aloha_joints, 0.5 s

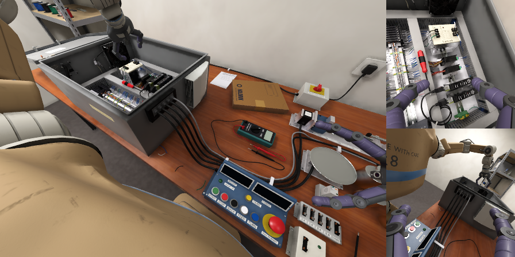R joints 48 45 -25 110 -67 45 121, 318 -111 1027, -26 96 -10, 87 28 41, 126, tips 0 -74 146, 0 74 147. L joints 150 59 -133 90 -85 -6 -80, 450 588 1030, 39 41 -82, 92 -25 31, 68, tips 0 42 143, 0 -42 144. Torso joints 402. Camera 94 42 1264, 51 34 -79, 55 -84 0
[2.621, 1.024, -2.329, 1.570, -1.487, -0.102, -1.389, 0.54, 0.000, 0.042, 0.143, 0.000, -0.042, 0.144, 0.834, 0.788, -0.429, 1.913, -1.176, 0.789, 2.110, 1.00, 0.000, -0.074, 0.146, 0.000, 0.074, 0.147, 0.402]

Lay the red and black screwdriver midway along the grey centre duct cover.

done
